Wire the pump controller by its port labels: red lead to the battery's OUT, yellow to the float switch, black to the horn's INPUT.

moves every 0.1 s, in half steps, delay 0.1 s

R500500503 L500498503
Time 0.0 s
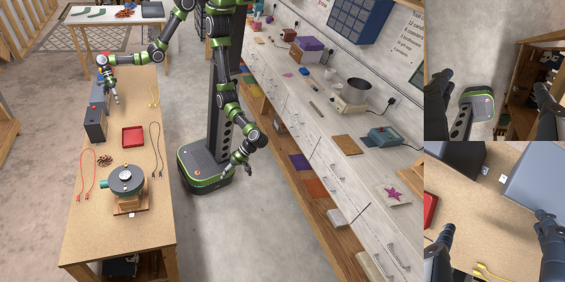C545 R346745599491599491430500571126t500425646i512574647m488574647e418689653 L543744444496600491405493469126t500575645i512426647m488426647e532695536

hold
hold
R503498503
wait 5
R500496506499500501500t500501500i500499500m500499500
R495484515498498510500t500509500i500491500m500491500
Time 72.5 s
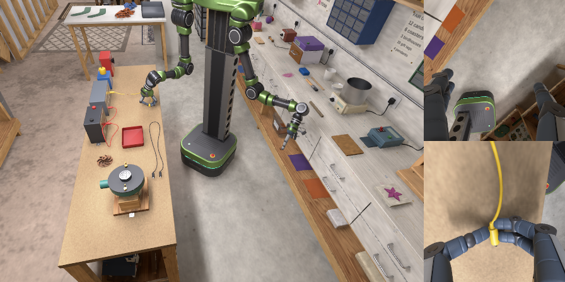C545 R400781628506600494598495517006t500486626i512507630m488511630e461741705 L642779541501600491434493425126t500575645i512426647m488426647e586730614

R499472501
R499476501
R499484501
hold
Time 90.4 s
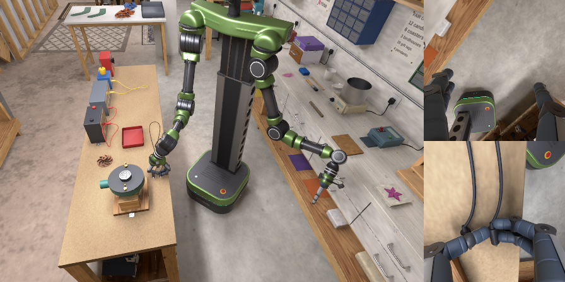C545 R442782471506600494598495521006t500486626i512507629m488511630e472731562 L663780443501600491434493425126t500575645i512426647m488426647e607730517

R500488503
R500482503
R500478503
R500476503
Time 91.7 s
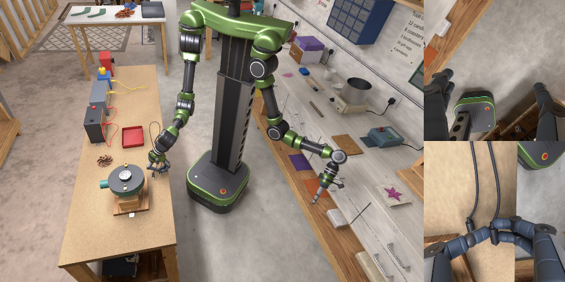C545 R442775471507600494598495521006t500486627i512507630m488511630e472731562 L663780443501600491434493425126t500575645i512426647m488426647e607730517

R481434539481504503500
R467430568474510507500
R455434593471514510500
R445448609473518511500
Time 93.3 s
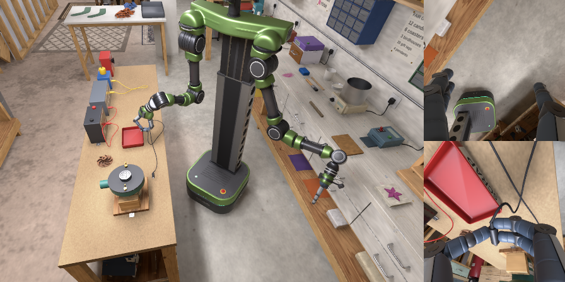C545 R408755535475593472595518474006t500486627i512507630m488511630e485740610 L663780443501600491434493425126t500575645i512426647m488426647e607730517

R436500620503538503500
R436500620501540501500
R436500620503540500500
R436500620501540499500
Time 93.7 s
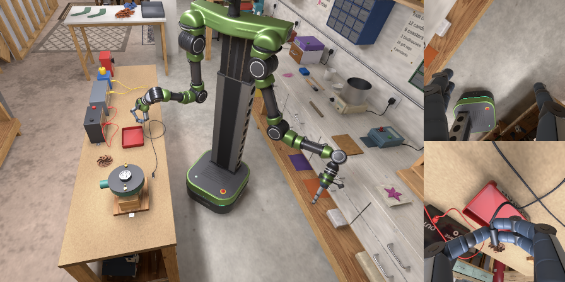C545 R397755556468592479587519454006t500486627i512507630m488511630e490740612 L663780443501600491434493425126t500575645i512426647m488426647e607730516

R435500619501542499500
R435502619499542499500
R436502620499542499500
R435502622500540497500
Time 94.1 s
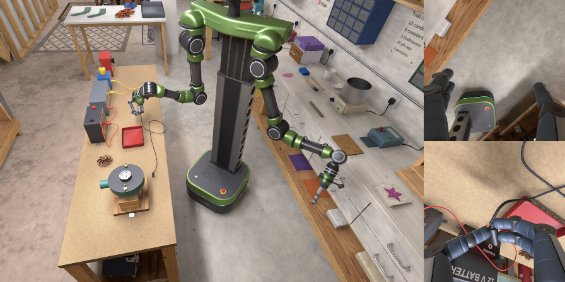C545 R386755576465593487573518434006t500486627i512507630m488511630e489740608 L663780443501600491434493425126t500575645i512426647m488426647e607730516

R435502622500540497500
R434504620499538496500
R434506620497536494500
R435508619496536493500
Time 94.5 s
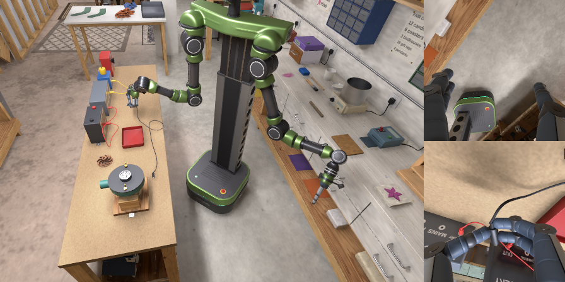C545 R375756597465593494556516419006t500486627i512507630m488511630e481741604 L663780443501600491434493425126t500575645i512426647m488426647e607730516

R435512619498534491500
R435518619496532490500
R435526619495530486500
R438540613495528480500
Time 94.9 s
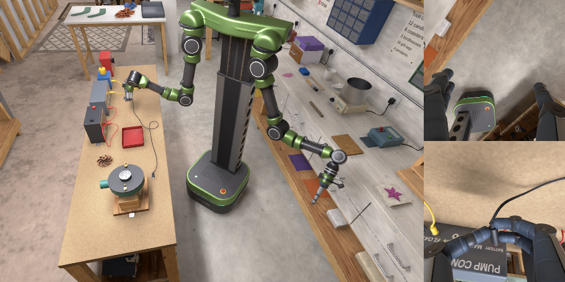C545 R364758617469595499539511409006t500486627i512507630m488511630e467740603 L663780443501600491434493425126t500575645i512426647m488426647e607730516

R437554606496524474500
R431560585496518471500
R425556560496512471500
R428542531497506479500
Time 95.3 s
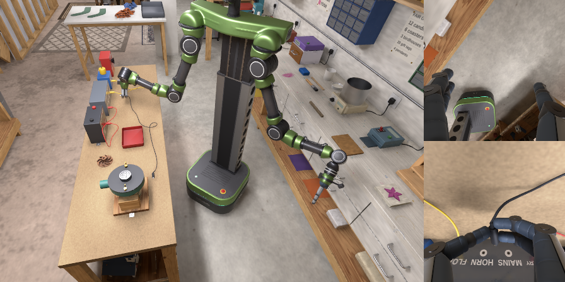C545 R353767635483598499527504404006t500486627i512507630m488511630e449735608 L663779443501600491434493425126t500575645i512426647m488426647e607730516

R439528510
R462514500
hold
hold
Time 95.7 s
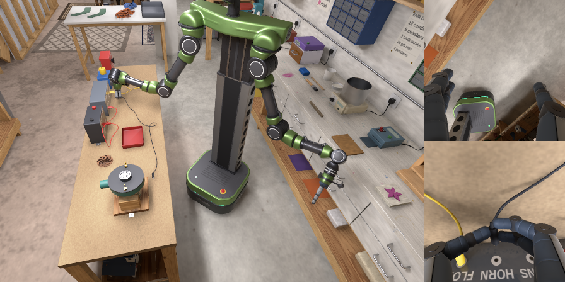C545 R342773639492600498524500403006t500486627i512507630m488511630e435729610 L662779444501600491434493425126t500575645i512426647m488426647e607730516

hold
hold
hold
hold
hold
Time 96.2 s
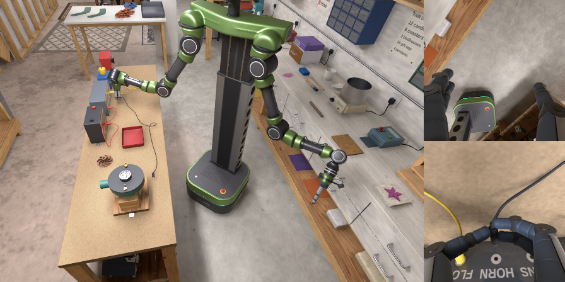C545 R341773638492600498524500403006t500486627i512507630m488511630e435729610 L663779444501600491434493425126t500575645i512426647m488426647e607730516

R503500500
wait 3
R486498499500504500500t500511494i500489494m500489494
R470496497501508501500t500512493
R461496495i500488493m500488493
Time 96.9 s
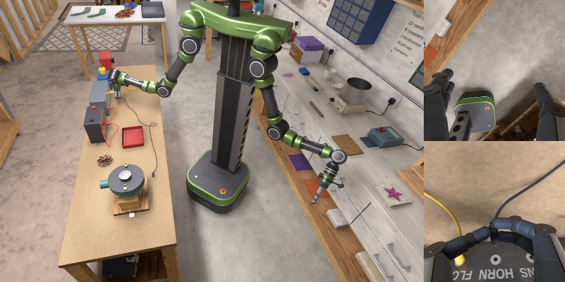C545 R341773638492600498524500403006t500486627i512507630m488511630e434728610 L663779443501600491434493425126t500575645i512426647m488426647e607730516

R459496494
R468498494499502501500
R475496496
R478496496
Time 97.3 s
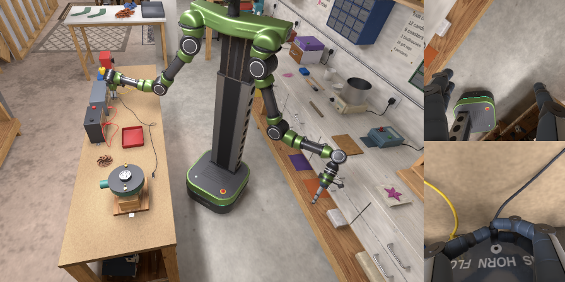C545 R334773637491600499521501402006t500486627i512507630m488511630e428725610 L663779443501600491434493425126t500575645i512426647m488426647e607730516

R479498495
R478498493
R475496493
R478498493
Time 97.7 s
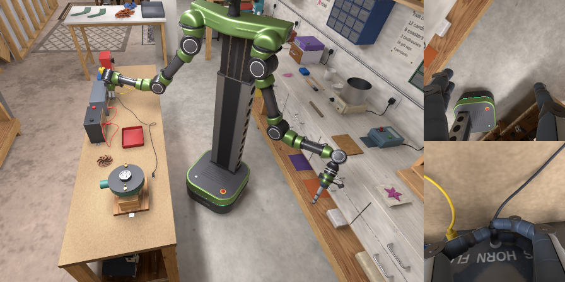C545 R332772636491600498520500402006t500486627i512507630m488511630e425723610 L663780444501600490434493425126t500575645i512426647m488426647e607730516

hold
hold
hold
hold
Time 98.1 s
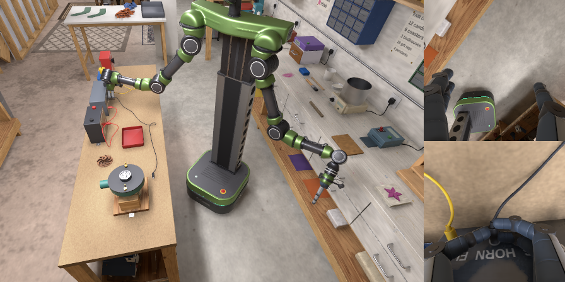C545 R331772636491600498520500402005t500486627i512507630m488511630e424722610 L663780444500600490434493425126t500575645i512426647m488426647e607730516

R492498500
R498500504
R501500504
R504500504
hold
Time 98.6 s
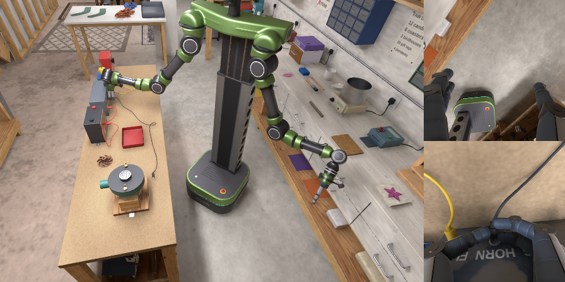C545 R331772636491600498520500402005t500486627i512507630m488511630e425722610 L663779444501600491434493425126t500575645i512426647m488426647e607730517

R503500503
hold
hold
hold
hold
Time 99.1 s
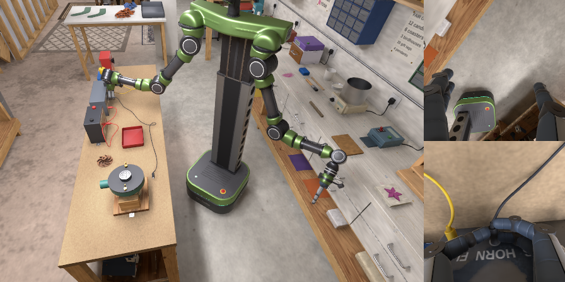C545 R331772636491600498520500402005t500486627i512507630m488511630e425723610 L663779444501600491434493425126t500575645i512426647m488426647e607730517

R504500504
hold
hold
Rt500511494i500491494m500490494
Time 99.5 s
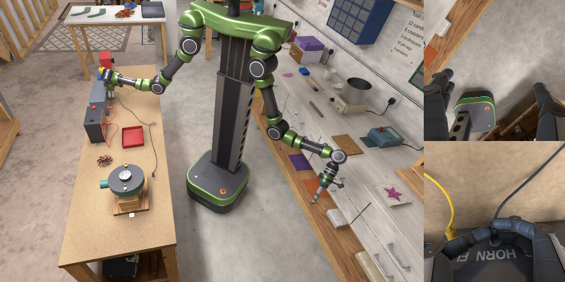C545 R331772636491600498520500402005t500486627i512507630m488511630e425723610 L663779444501600491434493425126t500575645i512426647m488426647e607730517

Rt500504498i500499497m500498497
Rt500496502i500510500m500506500
R503498503t500493503i500513501m500508501
Rt500492503i500513501m500508501
R501498501
Rt500498500i500503500m500502500
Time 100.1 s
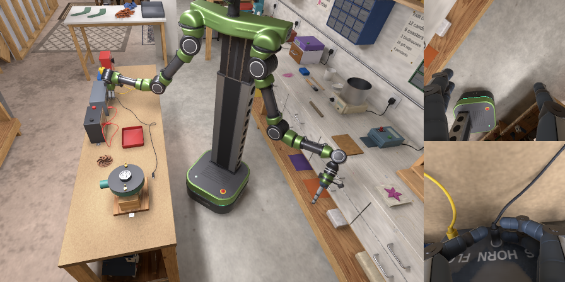C545 R332772637491600498520500402021t500481629i512518631m488518631e426723610 L663779444501600490434493425126t500575645i512426647m488426647e607730517

Ri500499500
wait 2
R500498500
R499498499
hold
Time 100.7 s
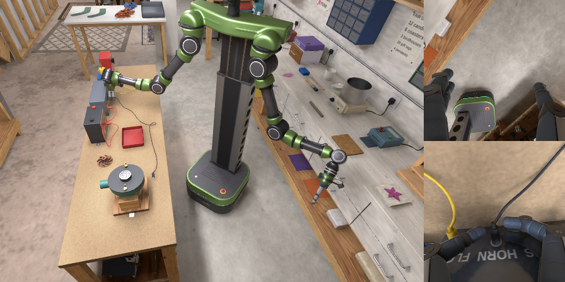C545 R331772637491600498520500402025t500479629i512520631m488520631e425723610 L663779444501600491434493425126t500575645i512426647m488426647e607730516

hold
hold
hold
R513488505
R524476505
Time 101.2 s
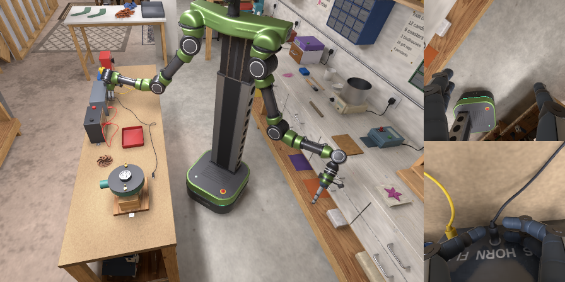C545 R331772636491600498520500402025t500479629i512520631m488520631e425723610 L663779444501600491434493425126t500575645i512426647m488426647e607730516

R539458505500500506500
R552444498502498511500
R565440473502494520500
R571444444504488526500
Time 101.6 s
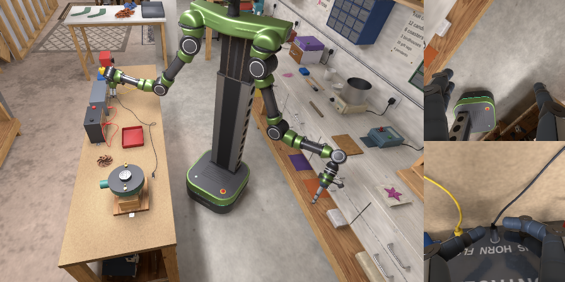C545 R336766637488599499521501402024t500479629i512520631m488520631e431726610 L663779444501600490434493425126t500575645i512426647m488426647e607730517

R571456414504482526500
R570468396505476523500
R566478386505472517500
R565486384505470514500
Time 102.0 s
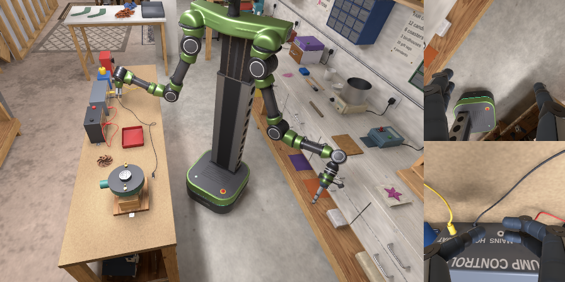C545 R348758624474596500529507405024t500479629i512520631m488520631e448735605 L663779444501600491434493425126t500575645i512426647m488426647e607730517

R565492384505468512500
R565494384504466510500
R565496384504464507500
R563496385503464506500
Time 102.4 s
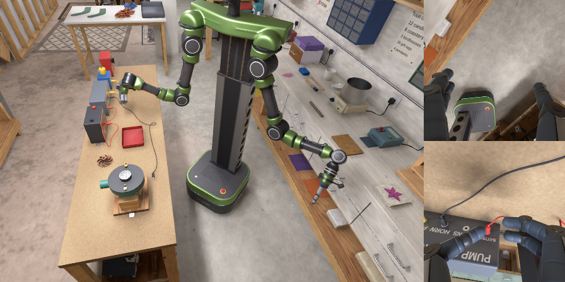C545 R359756603466594497545514412024t500479629i512520631m488520631e464739601 L663779443501600491434493425126t500575645i512426647m488426647e607730516

R563498385503462503500
R563500385503462503500
R563500385503462503500
R565500384501462501500
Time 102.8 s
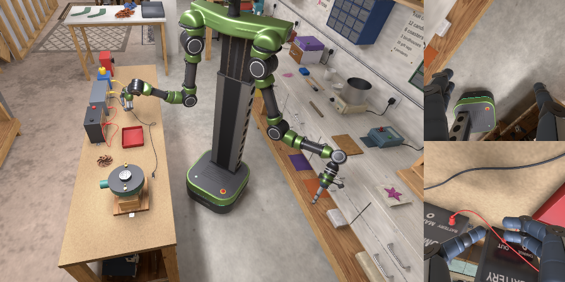C545 R370755583464593492563518424024t500479629i512520631m488520631e475740602 L663780443501600491434493425126t500575645i512426647m488426647e607730517

R563500385500460500500
R563502385500460500500
R563500385500460500500
R563500385500462497500
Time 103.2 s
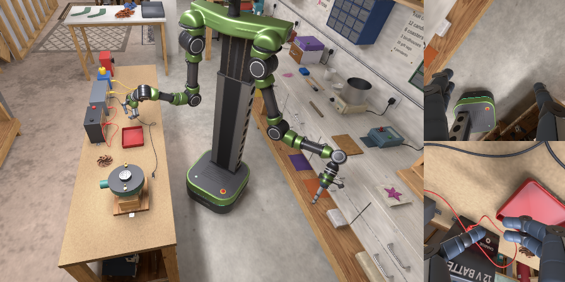C545 R381755562466593486578520441024t500479629i512520631m488520631e480741604 L663780443501600491434493425126t500575645i512426647m488426647e607730516

R563500385500462497500
R562500387499462496500
R562502387499462496500
R562502384500464494500
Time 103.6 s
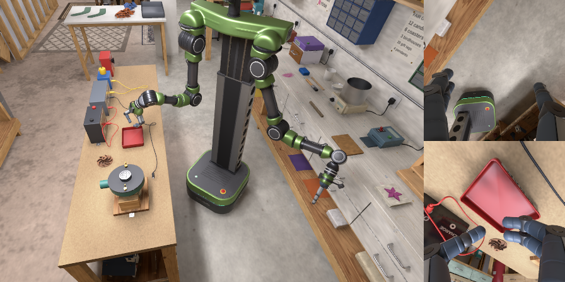C545 R392755542471593480590520460024t500479629i512520631m488520631e480741603 L663780443501600491434493425126t500575645i512426647m488426647e607730516

R562500384499466493500
R562500384500466492500
R562500384500468492500
R563502385502468490500
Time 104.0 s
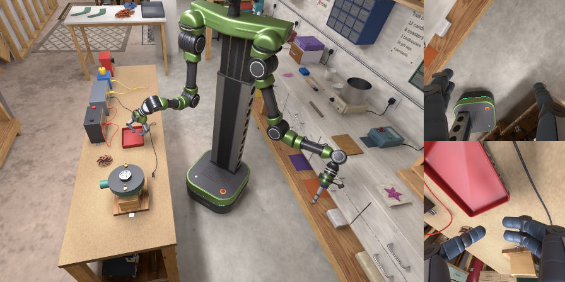C545 R403756521479594475597517480024t500479629i512520631m488520631e476740598 L663780443501600491434493425126t500575645i512426647m488426647e607730516

R563502385503470489500
R561502385505472487500
R562504384506472486500
R562506384508474488500
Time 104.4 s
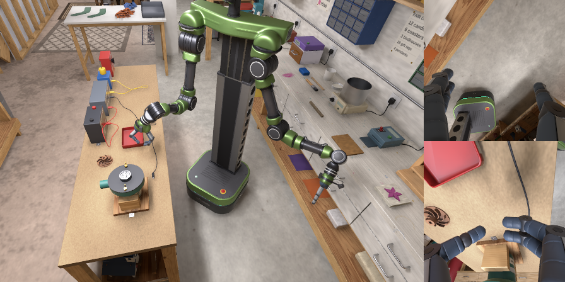C545 R413756504487596474599512496025t500479629i512520631m488520631e472739587 L663780443501600491434493425126t500575645i512426647m488426647e607730517

R562510384512474486500
R561516385516478488500
R556532395522480488500
R548546410526484487500
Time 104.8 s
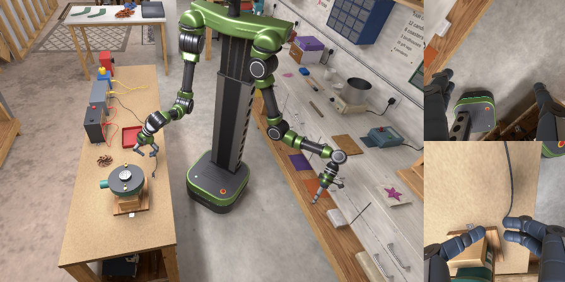C545 R425758481500598481599503514025t500479629i512520631m488520631e469734571 L663780443501600491434493425126t500575645i512426647m488426647e607730517

R531556442522490491500
R515554472513494494500
R503538494
hold
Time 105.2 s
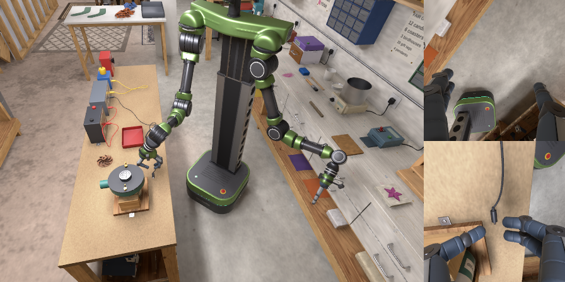C545 R432767468506600495598495521025t500479629i512520631m488520631e468728558 L663780443501600491434493425126t500575645i512426647m488426647e607730517

hold
R500500503
hold
hold
